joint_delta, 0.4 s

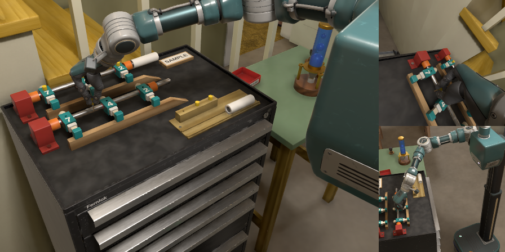R joints 79 18 -96 71 55 -51 48, 685 25 98, 0 -2 -100, 95 30 -1, 1, tips 14 34 124, 23 47 124, 6 54 125, -10 42 56, -22 42 51. Torso joints 890. Base. Camera 18 472 651, 47 -61 -64, -78 -63 2

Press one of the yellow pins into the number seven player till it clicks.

R497358516279568520395499t504513496i498496498m499494496r500499501l501499501 T499 B500500500
